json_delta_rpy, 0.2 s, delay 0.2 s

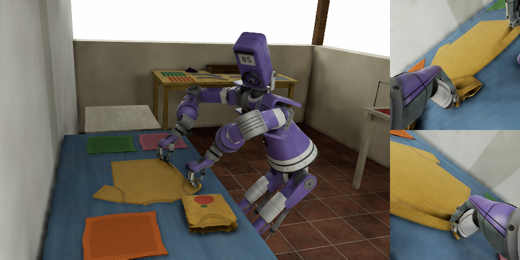R 514 -150 815, 1 0 -100, 100 -1 1, 0, tips 16 47 120, 24 56 125, 5 56 123, -12 55 122. L 431 138 815, 0 0 -100, -100 1 0, 0, tips 15 -46 120, 16 -59 124, 4 -54 123, -12 -55 122. Base. Camera 865 1496 1560, -28 -90 -32, -96 28 5

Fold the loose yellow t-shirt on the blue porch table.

{"right": {"position": {"x": 0.8, "y": 0.0, "z": 0.2}, "thumb": {"thumb_x": 0.3, "thumb_y": 1.1, "thumb_z": 0.1}, "middle": {"middle_x": 0.0, "middle_y": -1.2, "middle_z": 0.2}, "ring": {"ring_x": 0.0, "ring_y": -1.5, "ring_z": 0.1}}, "left": {"position": {"x": 1.4, "y": -0.2, "z": 0.4}, "index": {"index_x": 0.1, "index_y": 1.4, "index_z": -0.5}, "middle": {"middle_x": 0.2, "middle_y": 1.7, "middle_z": -0.5}, "ring": {"ring_x": 0.0, "ring_y": 1.5, "ring_z": 0.0}}}
